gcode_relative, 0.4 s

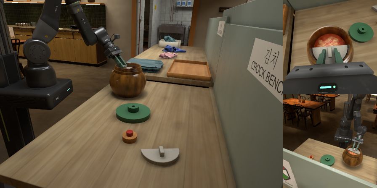R 472 160 169, 64 -20 -74, -30 -95 0, 27. Camera 661 -886 435, -7 92 -39, 100 9 4

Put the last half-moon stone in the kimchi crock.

G91 G1 X0.1 Y0.7 Z11.1 A0.0 B0.0 C0.0 S27.5
